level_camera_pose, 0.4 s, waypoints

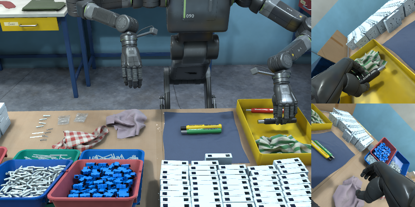R -81 615 1137, 0 100 0, 18 0 -98, 40, tips 15 20 125, 21 74 125, 4 75 125, -12 75 122, -27 77 109. L 464 737 1044, 0 99 -10, -2 10 99, 18, tips 16 -29 124, 21 -62 126, 4 -62 125, -13 -61 122, -27 -59 110. Base. Camera 808, -1 53 85, 100 1 0
R480654534500600500518500402040t500500500i500500500m500500500r500500500l500500500 L616684511500599490498510599018t500500500i500500500m500500500r500500500l500500500 B500500500

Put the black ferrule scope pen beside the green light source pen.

Rm500500501r500499500 L609675511500600493498507600003t501482494i500510497m500504499r500502499
